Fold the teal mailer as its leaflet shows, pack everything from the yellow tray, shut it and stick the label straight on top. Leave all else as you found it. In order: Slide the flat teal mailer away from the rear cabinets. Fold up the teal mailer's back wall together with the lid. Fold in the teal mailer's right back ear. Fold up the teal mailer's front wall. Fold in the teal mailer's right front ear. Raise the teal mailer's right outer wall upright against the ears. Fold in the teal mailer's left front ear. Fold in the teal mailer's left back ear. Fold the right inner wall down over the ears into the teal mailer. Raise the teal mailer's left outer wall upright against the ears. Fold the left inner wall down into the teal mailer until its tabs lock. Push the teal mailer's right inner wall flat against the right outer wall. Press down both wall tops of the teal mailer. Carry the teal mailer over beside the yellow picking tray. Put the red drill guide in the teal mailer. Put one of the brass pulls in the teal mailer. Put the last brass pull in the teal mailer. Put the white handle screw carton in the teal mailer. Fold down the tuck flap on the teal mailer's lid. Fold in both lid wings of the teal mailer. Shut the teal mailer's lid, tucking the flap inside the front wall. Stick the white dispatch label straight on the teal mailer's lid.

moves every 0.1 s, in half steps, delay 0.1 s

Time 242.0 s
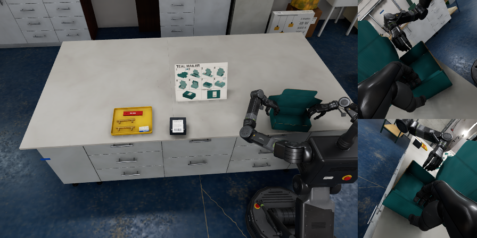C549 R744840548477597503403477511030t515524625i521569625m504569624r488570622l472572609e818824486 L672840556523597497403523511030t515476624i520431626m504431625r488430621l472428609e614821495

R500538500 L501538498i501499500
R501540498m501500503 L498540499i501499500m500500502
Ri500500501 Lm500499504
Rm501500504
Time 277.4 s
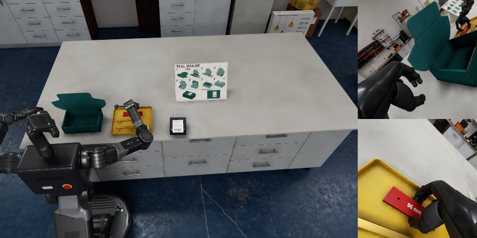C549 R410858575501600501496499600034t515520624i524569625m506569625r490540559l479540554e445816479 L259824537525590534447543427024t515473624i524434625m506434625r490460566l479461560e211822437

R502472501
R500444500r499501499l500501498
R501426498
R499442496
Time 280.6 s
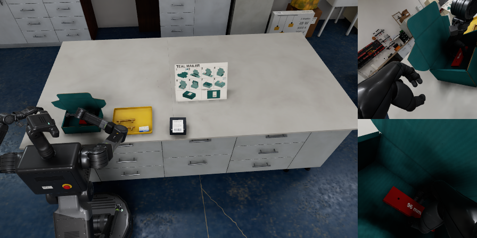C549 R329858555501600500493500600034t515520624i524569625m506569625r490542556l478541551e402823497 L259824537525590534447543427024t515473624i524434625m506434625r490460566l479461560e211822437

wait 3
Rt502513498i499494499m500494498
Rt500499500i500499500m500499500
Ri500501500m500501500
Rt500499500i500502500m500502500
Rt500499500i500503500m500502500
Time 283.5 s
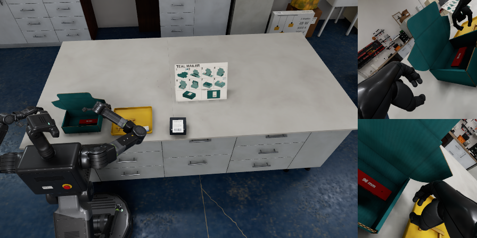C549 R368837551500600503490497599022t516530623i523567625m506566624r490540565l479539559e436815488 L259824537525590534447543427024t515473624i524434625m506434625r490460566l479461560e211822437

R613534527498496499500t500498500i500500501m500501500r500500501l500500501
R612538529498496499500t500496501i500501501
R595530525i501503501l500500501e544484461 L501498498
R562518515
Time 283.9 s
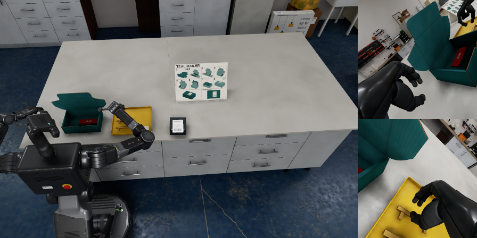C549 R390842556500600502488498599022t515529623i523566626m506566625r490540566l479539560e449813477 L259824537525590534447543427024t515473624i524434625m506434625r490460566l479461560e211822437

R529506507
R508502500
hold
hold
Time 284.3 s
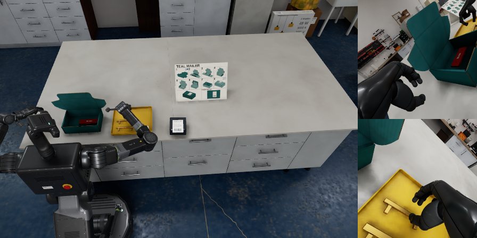C549 R399845558500600502488498599026t515526624i524567626m506567625r490540566l479539560e453811474 L259824537525590534447543427024t515473624i524434625m506434625r490460566l479461560e211822437

hold
R501532498
R501564498
R501574498
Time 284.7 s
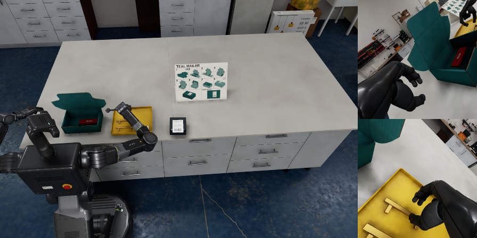C549 R399849558500600502488498599026t515526624i524567626m506567625r490540566l479539560e452812473 L259824537525590534447543427024t515473624i524434625m506434625r490460566l479461560e211822437

R502550501
R502526501
hold
hold
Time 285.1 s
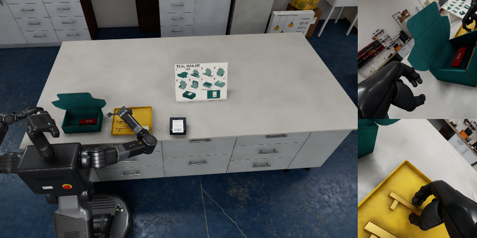C549 R399858558500600502488498599026t515526624i524567626m506567625r490540566l479539560e452816472 L259824537525590534447543427024t515473624i524434625m506434625r490460566l479461560e211822437

R501504498t500503500i500496500m500498501
Rt500505500i500494500m500496501
Ri500494500m500495500
Rt500506500i500493500m500494500
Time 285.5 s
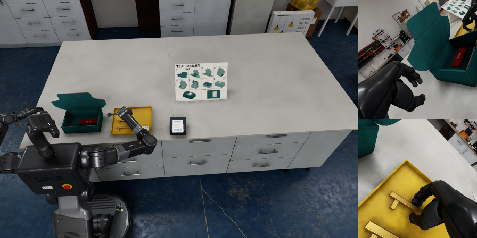C549 R399858558500600502488498599021t515527625i524563626m506565626r490540566l479539560e452816472 L259824537525590535447543427024t515473624i524434625m506434625r490460566l479461560e211822437

Rt500506500i500493500m500494500
Rt500506500i500493500m500495500
Rt500507499i499499499m500494499
Rt500505499m500494499
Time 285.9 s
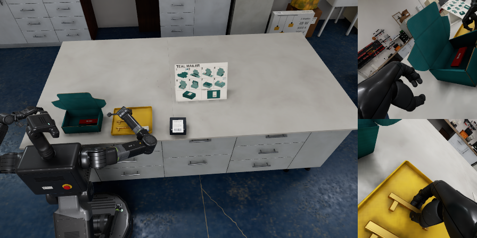C549 R399858558500600502488498599011t515531625i524556626m506558626r490540566l479539560e452816472 L259824537525590535447543427024t515473624i524434625m506434625r490460566l479461560e211822437

Rt500502499m500495500
Rt501509498i499493499m500497499r500500499l500500499
Rt501517495i499490498m499494497r500500497l501500497
Rt502524491i498488496m499492494
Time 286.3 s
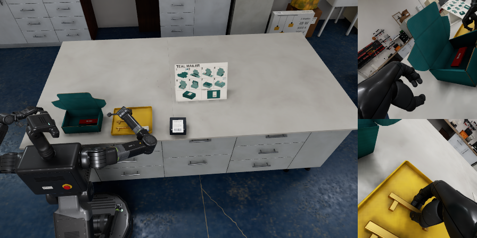C549 R399858558500600502488498599008t515532625i523555626m507555626r490540566l478539559e452816472 L259824537525590535447543427024t515473624i524434625m506434625r490460566l479461560e211822437

Rt502523492m499492495r500500497l501501497
Ri498489496m499491495r500500497l501500497
Rr500500497
Rr500500497l500500498
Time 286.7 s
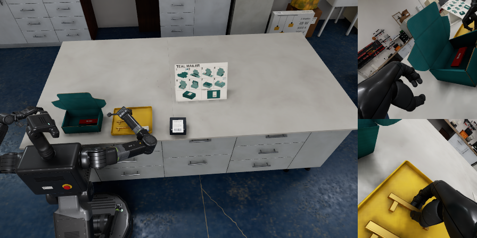C549 R399858558500600502488498599007t515533625i524555626m506555625r490540562l479539555e452816472 L259824537525590535447543427024t515473624i524434625m506434625r490460566l479461560e211822437

hold
Rr500501497l500500498
R503502499
R503490499i497489495l500501498
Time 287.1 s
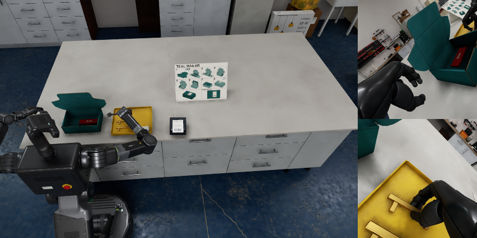C549 R399858558500600502488498599007t515533625i525554626m505555625r490540558l479539553e452816472 L259824537525590535447543427024t515473624i524434625m506434625r490460566l479461560e211822437

R503474499
R502444501r499501499
R500426500
R499438497500498500500t503522492i497489496m500491496l500501499
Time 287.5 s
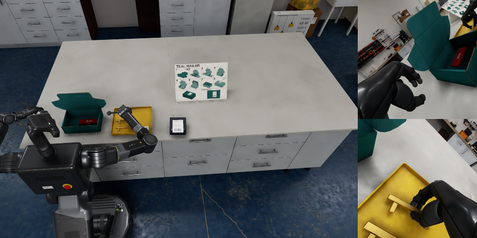C549 R399852558500600502488498599007t514533625i525554625m505556625r490541557l479540552e452814472 L259824537525591534447543427024t515473624i524434625m506434625r490460566l479461560e211822437

Rr500501499
hold
hold
hold
Rt504523492i496488495r500501500
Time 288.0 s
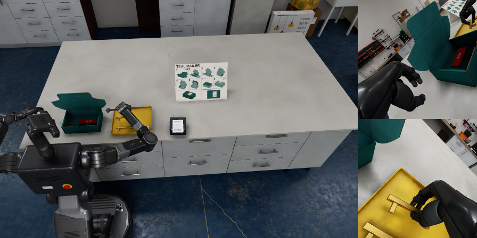C549 R399846558500600501487499599007t514533625i525554626m506556625r490542556l478541551e452812473 L259824537525590534447543427024t515473624i524434625m506434625r490460566l479461560e211822437

R478482495
R443458486500502500500
R410438480
R396436476500502500500e449494555
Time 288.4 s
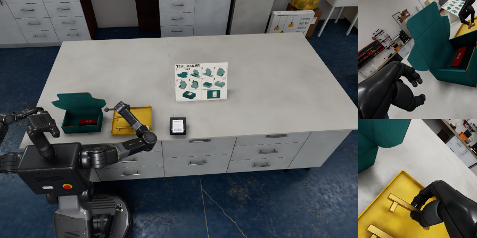C549 R395843557500600501488499599007t515533625i523555626m506556625r490543556l478541551e450812476 L259824537525591534447543427024t515473624i524434625m506434625r490460566l479461560e211822437

R390450476500504500500e440496559
R386466477
R383482480500504500500
R380492488
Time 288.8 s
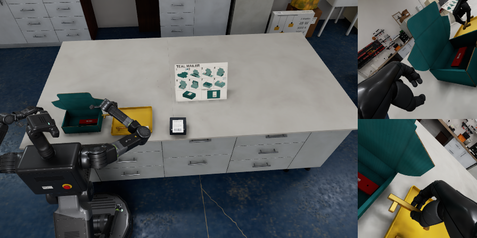C549 R374834553500600502490498599007t515533625i523555626m506555625r490543556l478541551e439812487 L259824537525590534447543427024t515473624i524434625m506434625r490460566l479461560e211822437

R378498493500502500500
R380500496500502500500
R380504494500504500500e398500539
R383510493e398498531
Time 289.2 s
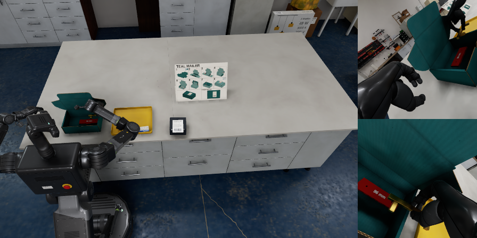C549 R350834552500600501492499600007t515533625i523555626m506555625r490543556l478541551e420814497 L259824537525591534447543427024t515473624i524434625m506434625r490460566l479461560e211822437

R398528499e411504518
R422552513
R455574524
R482582530
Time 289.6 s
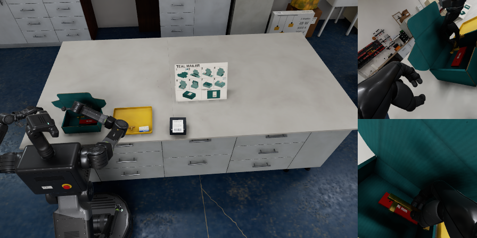C549 R329839552501600501493499600007t515533625i523555626m506555625r490543556l478541551e402815501 L258824537525590534447543427024t515473624i524434625m506434625r490460566l479461560e211822436

R500572525
R506550514
R505530504
R504516499t503522492i498486494
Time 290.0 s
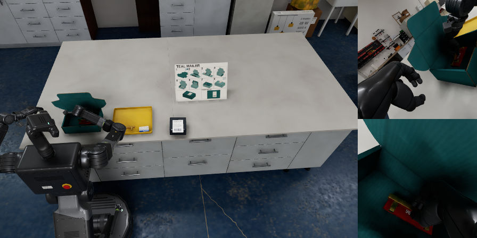C549 R326854557501600501493499600007t515533625i523555626m506555625r490543556l478541551e399820499 L259824537525590534447543427024t515473624i524434625m506434625r490460566l479461560e211822436

R503508497
hold
R503504499
hold
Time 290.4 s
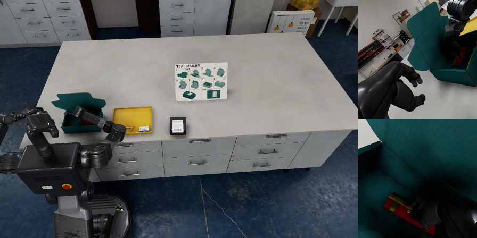C549 R327855557500600502493498600006t515533625i524554626m506555625r490543556l478541551e400821498 L259824537525590534447543427024t515473624i524434625m506434625r490460566l479461560e211822436

hold
R503506497t502517495i497490496m500494497
Rt501506499i499497499m500498499
Rt500499500i500501500m500501500
Rt500498500m500501500
Rt500498500i500501500m500502500
Rt500497500i500502500m500502500
Rt500494500i500507500m500506500r500499501l500499501
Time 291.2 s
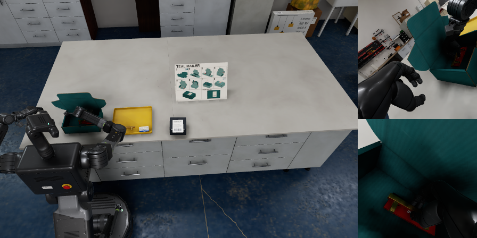C549 R326855558500600502493498600010t514532625i524556626m506558626r490543556l478541551e399821498 L259824537525590534447543427024t515473624i524434625m506434625r490460566l479461560e211822437

Rt501493500i500511499m500506500r500500503l501498503
Rt501492500i500507499r500499504l501498505
R503504497i500502500r500499503
Rt501493501r500497504
